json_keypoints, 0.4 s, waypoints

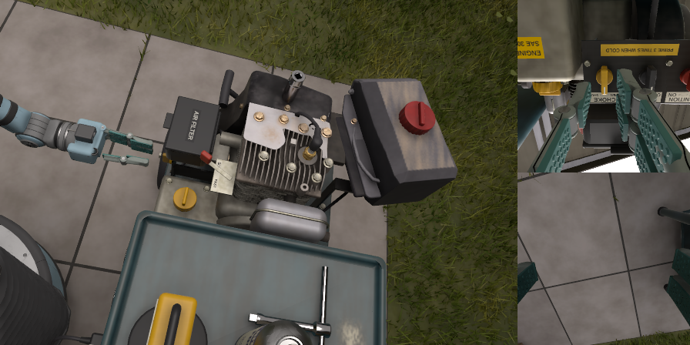R 454 -212 528, 0 0 -100, 0 100 0, 120. L 279 458 463, 97 23 0, -23 97 0, 26. Camera 513 90 1329, 2 46 -89, 91 36 21
{"right": {"points": [454.2, -211.7, 647.7, 454.2, -281.7, 527.8, 454.2, -141.7, 527.7]}, "left": {"points": [162.7, 430.8, 462.6, 274.2, 480.7, 462.7, 284.7, 436.2, 462.6]}}

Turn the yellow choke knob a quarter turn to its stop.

{"right": {"points": [454.3, -211.7, 647.2, 454.3, -281.7, 527.3, 454.3, -141.7, 527.2]}, "left": {"points": [203.4, 440.0, 467.5, 314.9, 490.0, 467.6, 325.5, 445.4, 467.4]}}
